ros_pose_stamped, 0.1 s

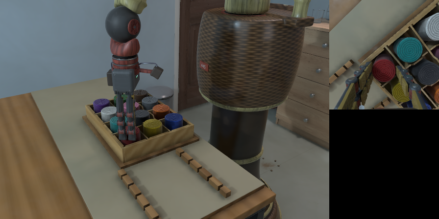R 571 222 860, 0 0 -100, -50 -87 0, 54. Base. Camera 757 877 1257, -36 -81 -45, -91 41 0
pose: {position: {x: 0.5715, y: 0.2216, z: 0.8600}, orientation: {x: 0.966, y: -0.259, z: 0.002, w: 0.001}}
gripper: {position: 0.0542}
base: {forward: 0.0000, left: 0.0000, turn_left: 0.000}

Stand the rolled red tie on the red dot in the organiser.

pose: {position: {x: 0.5713, y: 0.2212, z: 0.8602}, orientation: {x: 0.966, y: -0.258, z: 0.003, w: 0.002}}
gripper: {position: 0.0743}
